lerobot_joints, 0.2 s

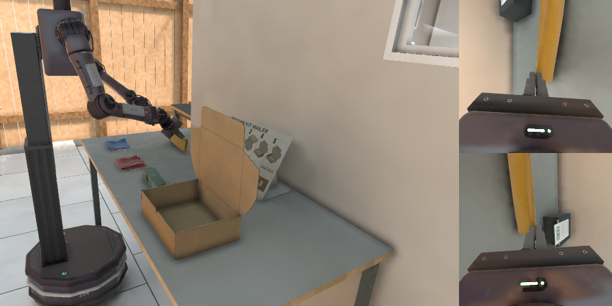R joints 12 23 -39 80 -6 -29 -45, 584 -90 902, 69 28 -67, 69 3 73, 2. L joints 31 38 -75 84 4 -31 -13, 576 116 902, 71 -22 -67, -69 -3 -73, 3. Torso joints 919. Base. Camera -35 -1739 1461, 46 82 -34, 88 -47 6
{"right_j1.pos": 11.9, "right_j2.pos": 22.8, "right_j3.pos": -39.4, "right_j4.pos": 80.4, "right_j5.pos": -6.4, "right_j6.pos": -28.7, "right_j7.pos": -44.8, "right_grip.pos": 2, "left_j1.pos": 31.4, "left_j2.pos": 37.9, "left_j3.pos": -74.5, "left_j4.pos": 83.6, "left_j5.pos": 3.8, "left_j6.pos": -31.1, "left_j7.pos": -13.3, "left_grip.pos": 2, "t1.pos": 918.8, "forward.pos": 0.0, "left.pos": 0.0, "turn_left.pos": 0.0}

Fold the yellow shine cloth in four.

{"right_j1.pos": 10.0, "right_j2.pos": 23.4, "right_j3.pos": -40.7, "right_j4.pos": 80.6, "right_j5.pos": -3.2, "right_j6.pos": -26.6, "right_j7.pos": -46.1, "right_grip.pos": 0, "left_j1.pos": 29.8, "left_j2.pos": 37.7, "left_j3.pos": -76.3, "left_j4.pos": 83.4, "left_j5.pos": 8.5, "left_j6.pos": -30.2, "left_j7.pos": -15.2, "left_grip.pos": 5, "t1.pos": 918.8, "forward.pos": -0.1, "left.pos": 0.1, "turn_left.pos": 0.0}
